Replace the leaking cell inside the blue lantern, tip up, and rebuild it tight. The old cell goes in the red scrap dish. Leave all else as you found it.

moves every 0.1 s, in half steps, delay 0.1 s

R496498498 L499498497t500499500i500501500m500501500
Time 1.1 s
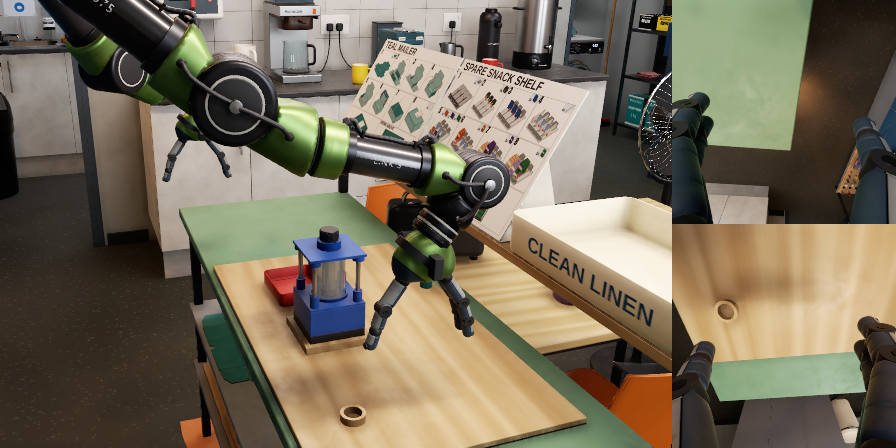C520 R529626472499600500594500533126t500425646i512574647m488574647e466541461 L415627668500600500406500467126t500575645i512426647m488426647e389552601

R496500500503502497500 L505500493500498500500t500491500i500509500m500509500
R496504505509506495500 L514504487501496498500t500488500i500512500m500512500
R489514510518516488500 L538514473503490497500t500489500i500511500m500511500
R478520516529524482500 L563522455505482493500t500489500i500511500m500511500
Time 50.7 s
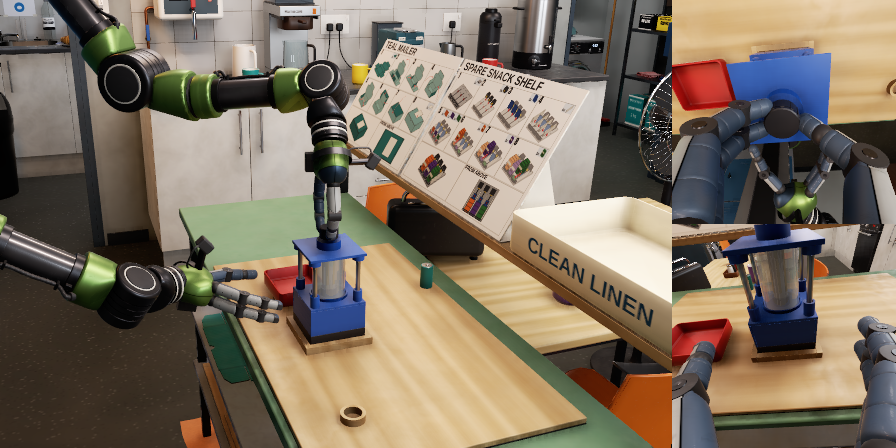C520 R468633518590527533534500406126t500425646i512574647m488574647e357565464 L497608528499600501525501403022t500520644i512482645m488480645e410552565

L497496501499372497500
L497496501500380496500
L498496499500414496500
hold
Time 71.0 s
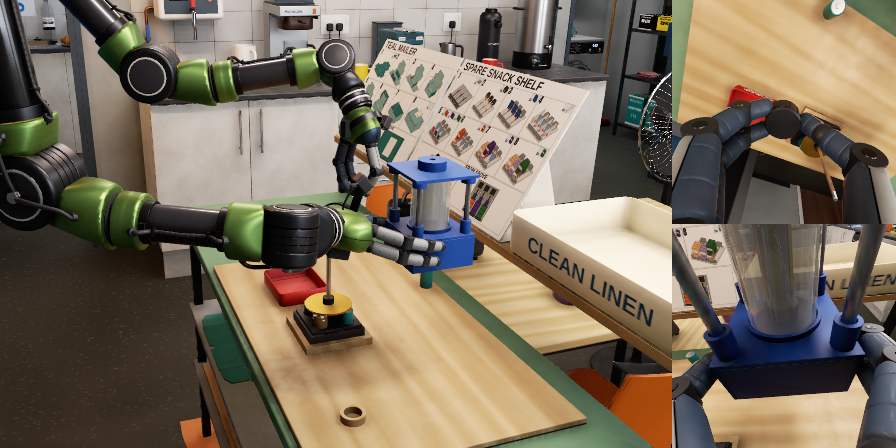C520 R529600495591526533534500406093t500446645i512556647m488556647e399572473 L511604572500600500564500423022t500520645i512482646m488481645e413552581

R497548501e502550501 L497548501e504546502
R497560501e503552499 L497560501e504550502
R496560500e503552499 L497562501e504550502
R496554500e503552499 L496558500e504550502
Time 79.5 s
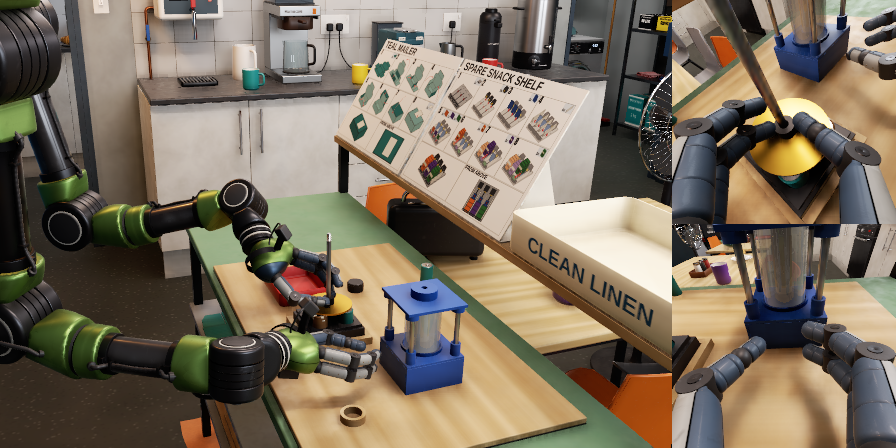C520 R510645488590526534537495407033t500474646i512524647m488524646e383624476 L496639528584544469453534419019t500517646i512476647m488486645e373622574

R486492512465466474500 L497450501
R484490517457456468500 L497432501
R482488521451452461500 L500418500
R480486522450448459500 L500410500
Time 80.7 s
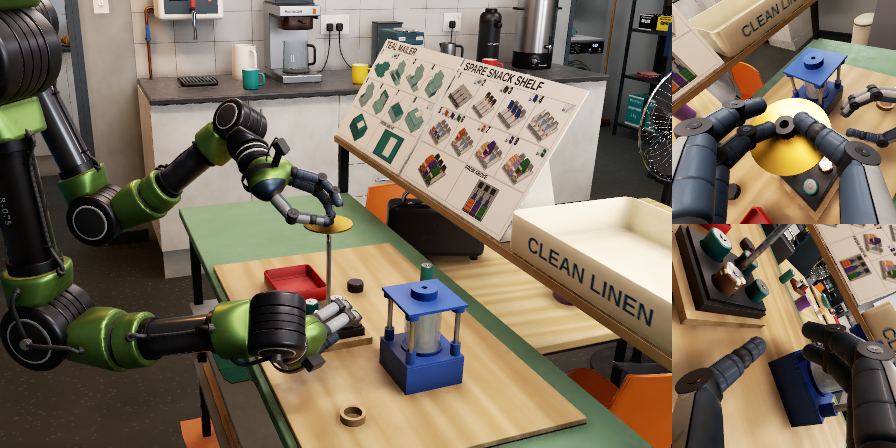C520 R501639499551524583550414493033t500474646i512524647m488524646e397624472 L495600530584544469453534419019t500517646i512476647m488487645e385619572

R481484524452442460500 L442478608500498500500
R482482523453442458500 L435502620500494500500
R482484523453440458500 L433516624500492500500
R484484521453440458500 L432530621500488500500
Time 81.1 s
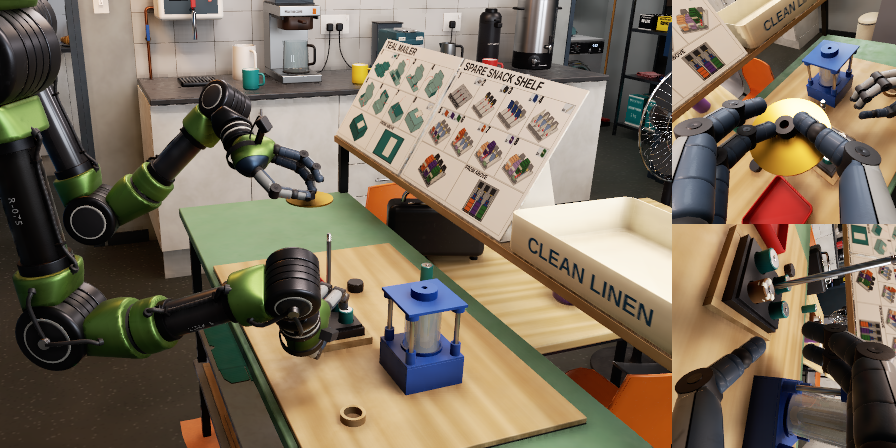C520 R497637503529538588523408532033t500474646i512524647m488524646e402624472 L486596548585544470454534418019t500517646i512476647m488487645e381620577

R487484520452440460500 L435540620500482500500
R487484520454440460500 L436546618500480500500
R489482519454440460500 L437550616500478500500
R489482519454440460500 L435552616500476500500
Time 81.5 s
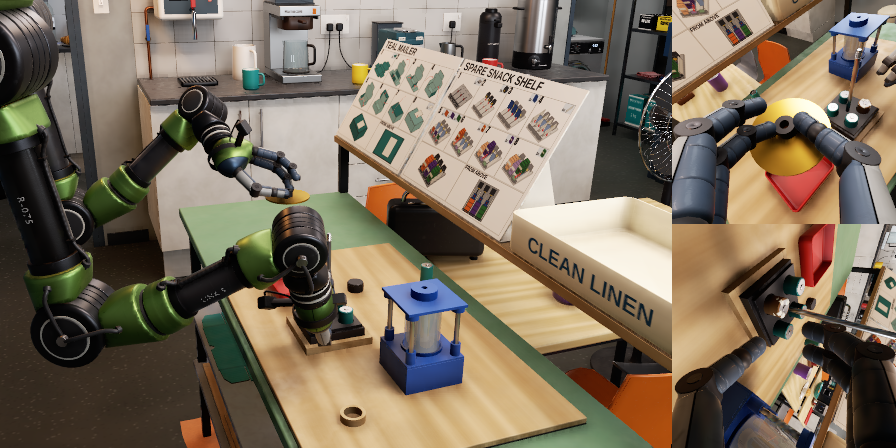C520 R495635506510557582485420558033t500474646i512524647m488524646e407623473 L475603568587544478462533414019t500517646i512476647m488487645e367624580

R489484519454440460500 L435552616500476500500
R489482519453438462500 L437550615500476500500
R490482518453438462500 L439548611502478501500
R492482518453438462500 L446544599502480501500
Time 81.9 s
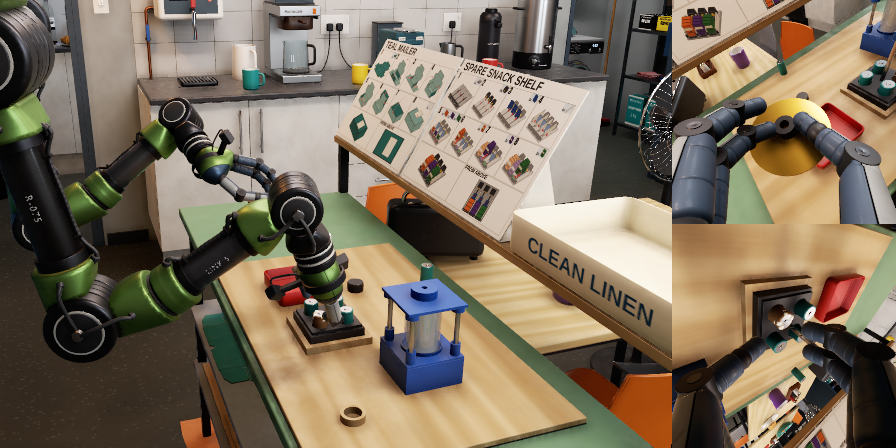C520 R493633509498576564446445564033t500474646i512524647m488524646e409623475 L464612588589544490474533409019t500517646i512476647m488487645e353624577

R492482518452438464500 L453538584502482501500
R492482518452438464500 L465528561500486500500
R493482521453436467500 L476518540500490500500
R493484521453436467500 L487510520
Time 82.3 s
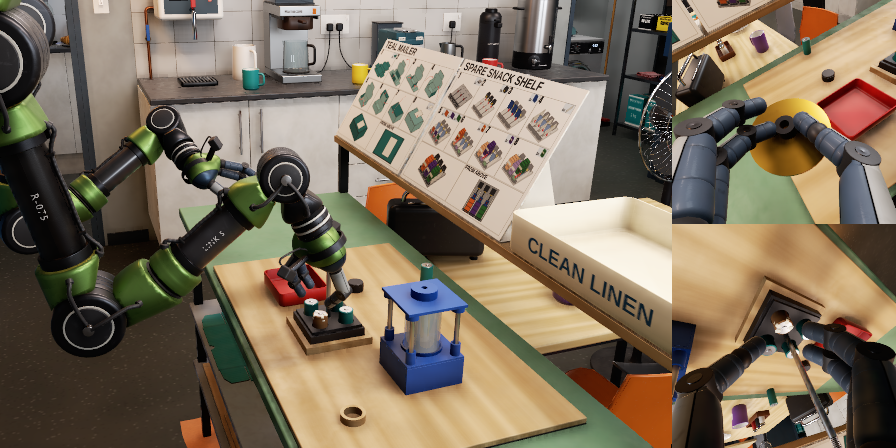C520 R492630512497592539416476549033t500474646i512524647m488524646e410623479 L457618602590544498482533407019t500517646i512476647m488487645e347624573

R494486524453438469500
R497498532460446472500
R503512538466456477500
R507522538480472487500
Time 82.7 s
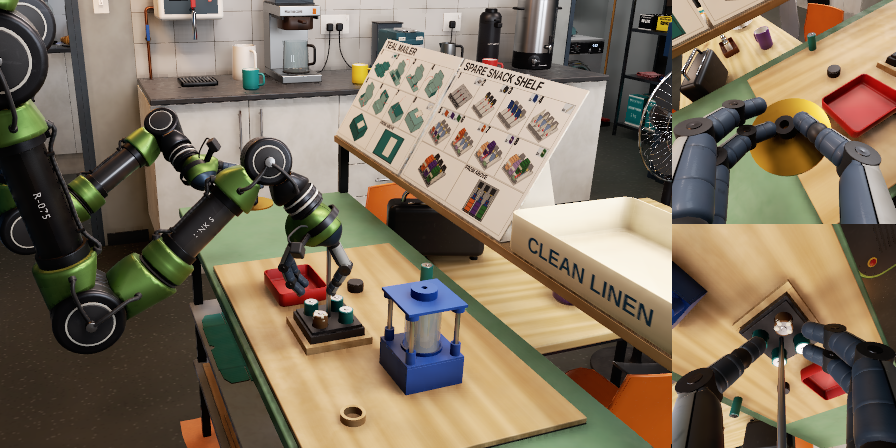C520 R492629516504599514402502519033t500474646i512524647m488524646e408623481 L456619604590544500484533407019t500517646i512476647m488487645e347624572

R509524530490486493500
R507518518
hold
hold
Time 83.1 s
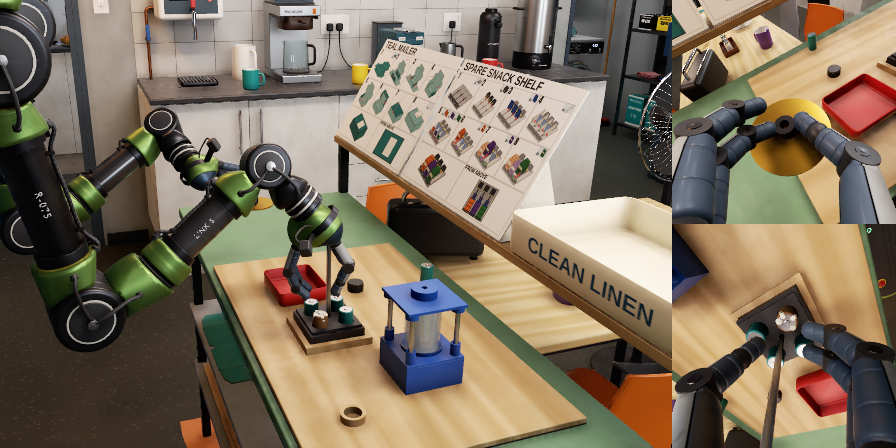C520 R493633521508599508401507510033t500474646i512524647m488524646e407623482 L456619604590544500484533407019t500517646i512476647m488487645e347624572

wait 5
R499498497
hold
hold
hold
R498508499
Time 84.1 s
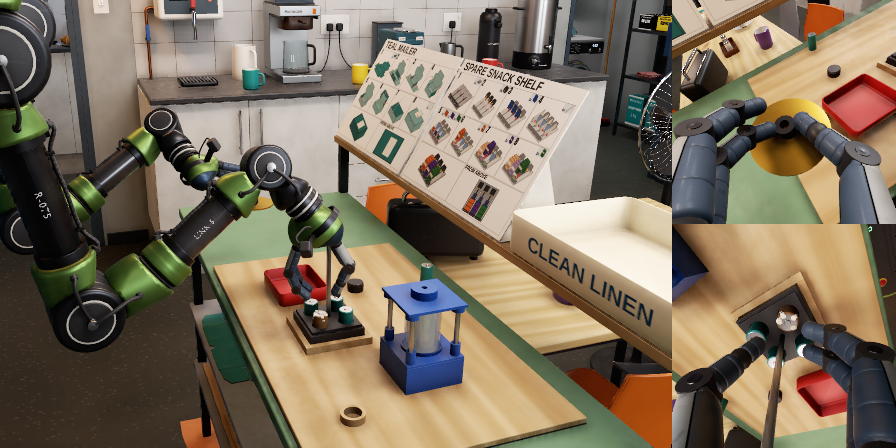C520 R494633521508599508401507510033t500474646i512524647m488524646e406623482 L456619604590544500484533407019t500517646i512476647m488487645e347624572

R498516499500498500500
R496530498
R497540497
R497542497
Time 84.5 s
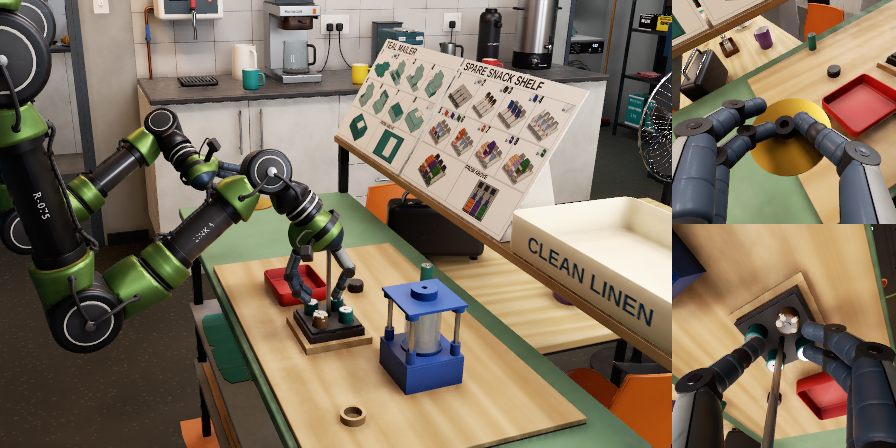C520 R494636521508599508401507509033t500474646i512524647m488524646e405623481 L456619604590544500484533407019t500517646i512476647m488487645e347624572

R497538497
R498528499
R498524499
hold
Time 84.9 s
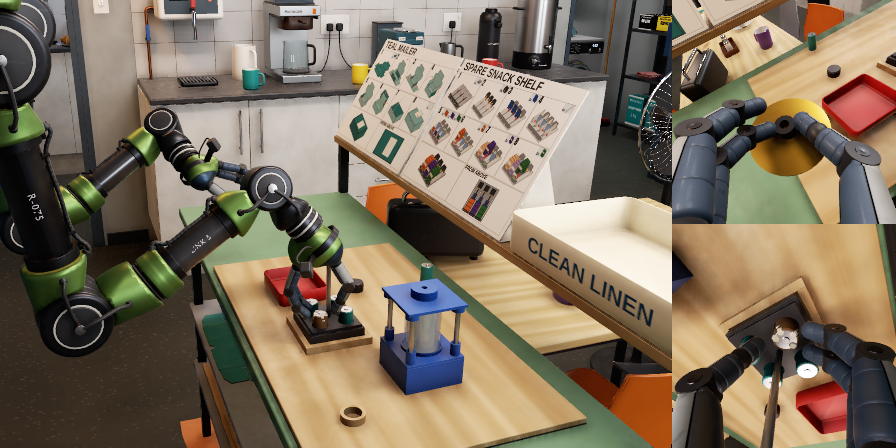C520 R493642520508599508401507509033t500474646i512524647m488524646e402624480 L456619604590544500484533407019t500517646i512476647m488487645e347624572

R498506499
hold
hold
Rt500505500i500496500m500496500
Rt500511500i500489500m500489500
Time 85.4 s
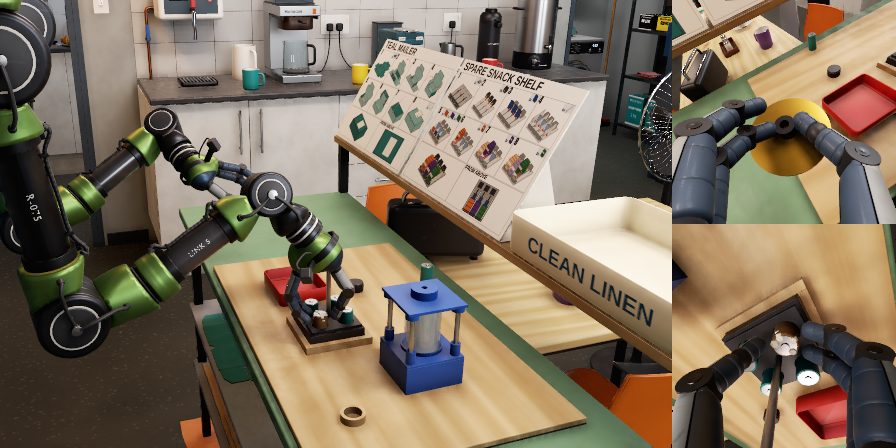C520 R493644520508599508401507509033t500474646i512524647m488524646e402624479 L456619604590544500484533407019t500517646i512476647m488487645e347624572

Rt500505499i500497500m500498500
Rt500503500i500498500m500498500
Rt500504498i500497499m500498499
Rt500510497i500492498m500492498
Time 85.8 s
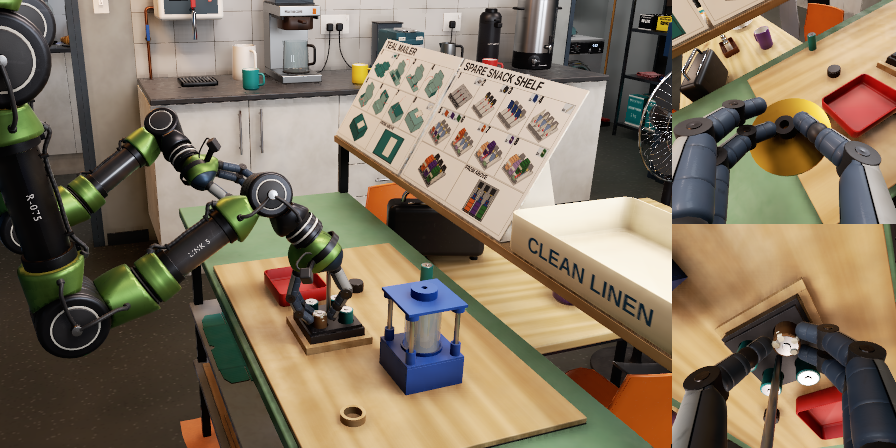C520 R493644520508599508401507509021t500481646i512519647m488520647e402624479 L456619604590544500484533407019t500517646i512476647m488487645e347624572

Rt500515494i500488496m500488496
Rt500515494i500488496m500488496
hold
Rm500488496
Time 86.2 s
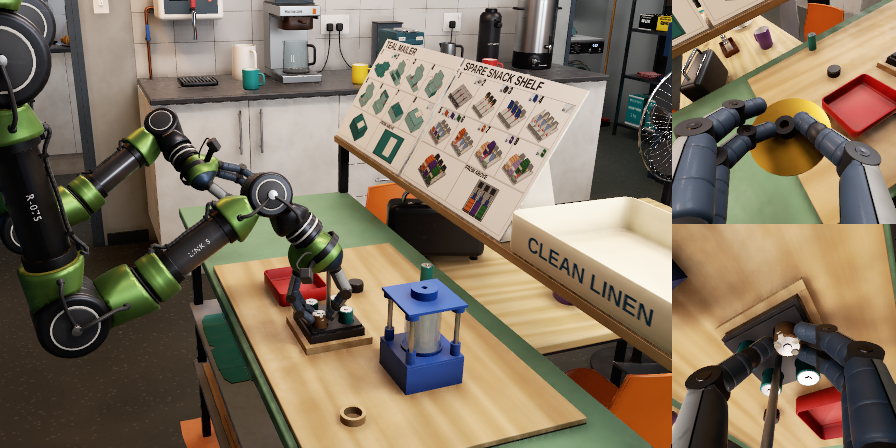C520 R493644520508599508401507509017t500484645i512518646m488518646e402624479 L456619604590544500484533407019t500517646i512476647m488487645e347624572

Rt500513495
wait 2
R498488499
R498476499
R498460499
R496452498
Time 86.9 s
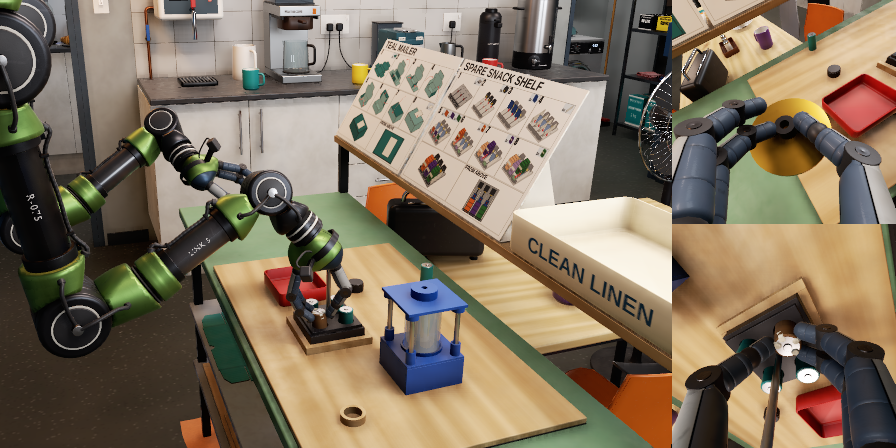C520 R493643520508599508401507509017t500484645i512517646m488518646e402624480 L456619604590544500484533407019t500517646i512476647m488487645e347624572

R484442491501498498500
R464438487501496498500
R428446499501492498500
R398460524502488496500
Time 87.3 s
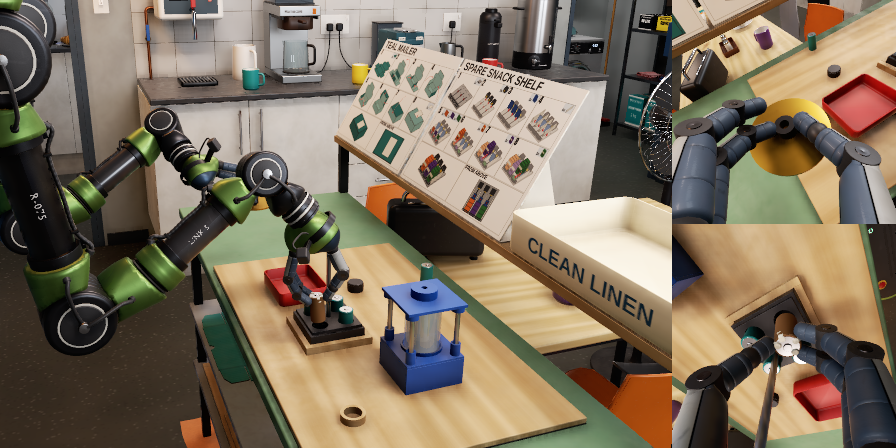C520 R491634519508599508401508508017t500484645i512517646m488518646e404623480 L456619604590544500484533407019t500517646i512476647m488487645e347624572

R402476565502480496500
R427488603503474499500
R466496634501472503500
R495502648498474504500
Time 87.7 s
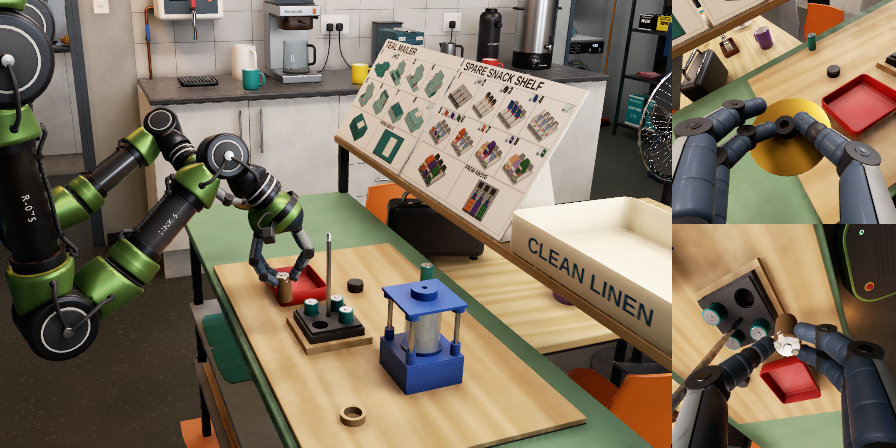C520 R476628528510599510401510498017t500484645i512517646m488518646e398624478 L455618604590544500484533407019t500517646i512476647m488487645e347624572

R512502653498474504500
R518502649498476504500
R517508632499478502500 L496498498
R513520606500482500500
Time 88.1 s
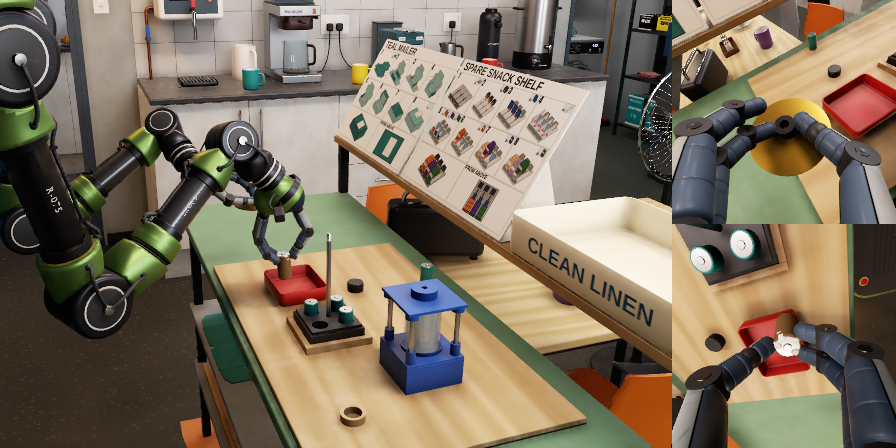C520 R477629553506599510402508483017t500484645i512517646m488518646e407622491 L456619604590544500484533407019t500517646i512476647m488487645e347624572

R508528567502488501500
R505530535
R502522510
hold
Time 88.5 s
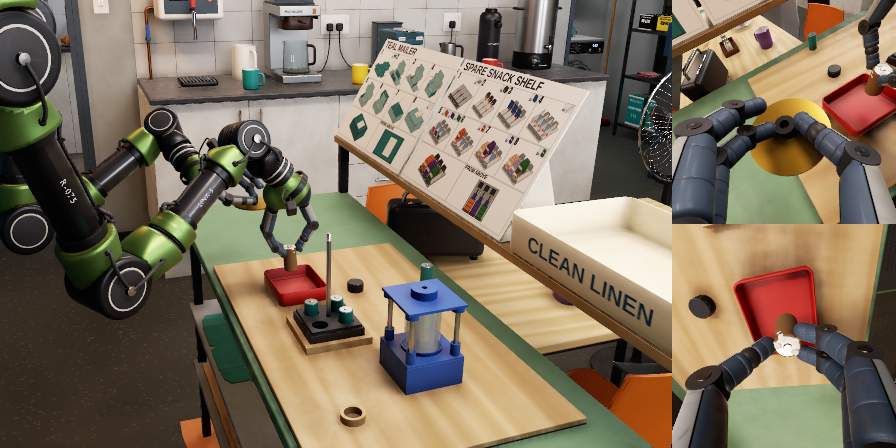C520 R478633568504599510403507475017t500484645i512517646m488518646e411619498 L456619604590544500484533407019t500517646i512476647m488487645e347624572

hold
hold
hold
R501512498499500502500
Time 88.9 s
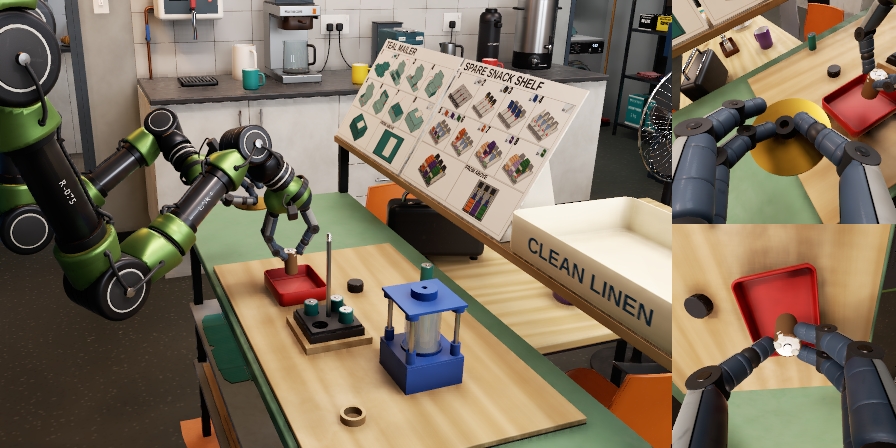C520 R479635568504599510404507475017t500484645i512517646m488518646e411619498 L456619604590544500484533407019t500517646i512476647m488487645e347624572

R505526498498500506500
R508542497496500509500
R509548495495500511500
R506544496
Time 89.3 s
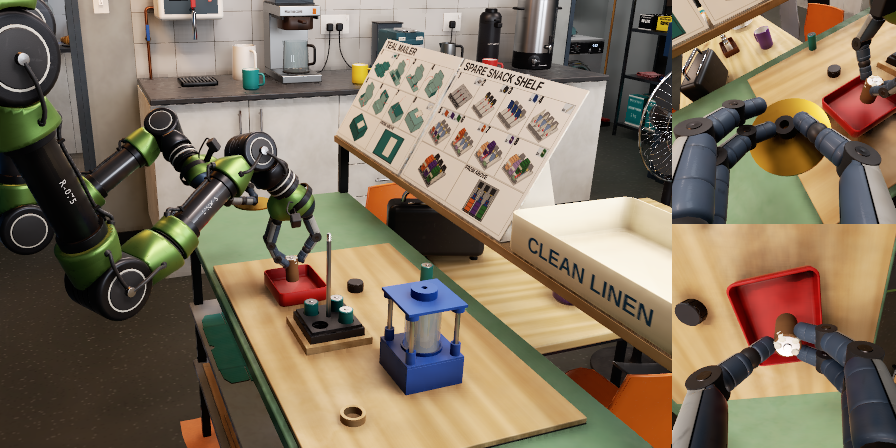C520 R480640568501600508403503475017t500484645i512517646m488518646e411619497 L456619604590544500484533407019t500517646i512476647m488487645e347624572

R502532496
R499518497
hold
hold
